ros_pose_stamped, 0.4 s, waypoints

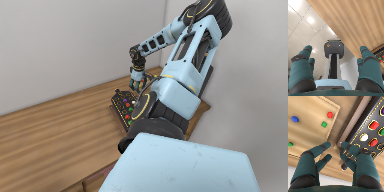R 220 -605 95, 6 -1 -100, 36 93 1, 24, tips 19 -20 131, 19 20 131, -19 20 131, -19 -20 131. L 445 -37 347, 0 0 -100, 0 -100 0, 112, tips 19 66 131, 19 -66 131, -19 -66 131, -19 66 131. Base. Head -77 44. Camera 70 -82 564, 15 -70 -70, -98 -22 0
right_pose: {position: {x: 0.2198, y: -0.6045, z: 0.0951}, orientation: {x: 0.182, y: 0.983, z: -0.002, w: 0.028}}
right_gripper: {position: 0.0237}
right_thumb: {thumb_x: 0.0186, thumb_y: -0.0200, thumb_z: 0.1309}
right_index: {index_x: 0.0186, index_y: 0.0198, index_z: 0.1312}
right_middle: {middle_x: -0.0186, middle_y: 0.0197, middle_z: 0.1313}
right_ring: {ring_x: -0.0186, ring_y: -0.0197, ring_z: 0.1310}
left_pose: {position: {x: 0.4453, y: -0.0370, z: 0.3475}, orientation: {x: -1.000, y: 0.000, z: 0.001, w: 0.001}}
left_gripper: {position: 0.1117}
left_thumb: {thumb_x: 0.0186, thumb_y: 0.0661, thumb_z: 0.1310}
left_index: {index_x: 0.0186, index_y: -0.0661, index_z: 0.1310}
left_middle: {middle_x: -0.0186, middle_y: -0.0661, middle_z: 0.1310}
left_ring: {ring_x: -0.0186, ring_y: 0.0661, ring_z: 0.1310}
base: {forward: 0.0000, left: 0.0000, turn_left: 0.000}
head: {pan: -1.351, tilt: 0.775}

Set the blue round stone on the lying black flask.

right_pose: {position: {x: 0.1218, y: -0.7015, z: 0.0531}, orientation: {x: 0.221, y: 0.975, z: -0.008, w: 0.026}}
right_gripper: {position: 0.0243}
right_thumb: {thumb_x: 0.0187, thumb_y: -0.0199, thumb_z: 0.1312}
right_index: {index_x: 0.0186, index_y: 0.0199, index_z: 0.1316}
right_middle: {middle_x: -0.0186, middle_y: 0.0201, middle_z: 0.1313}
right_ring: {ring_x: -0.0186, ring_y: -0.0199, ring_z: 0.1311}
left_pose: {position: {x: 0.4454, y: -0.0374, z: 0.3473}, orientation: {x: -1.000, y: 0.000, z: 0.001, w: 0.001}}
head: {pan: -1.349, tilt: 0.776}
